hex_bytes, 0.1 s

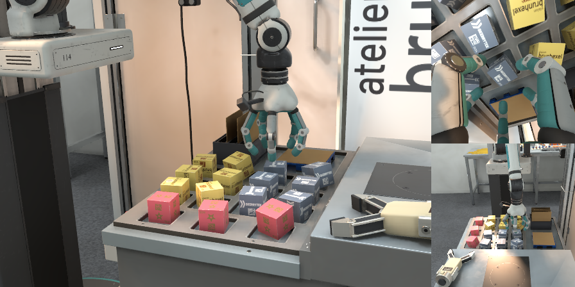R 123 360 1174, 1 100 0, 24 -1 97, 85, tips 0 -57 147, 45 -15 147, 27 38 147, -29 39 147, -45 -14 147. Base. Camera 446, -1 28 96, 100 4 0

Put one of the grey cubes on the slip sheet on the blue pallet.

7FD80181180080080087880082F8007D880B8017E67DD8018197D2801828802801800800800
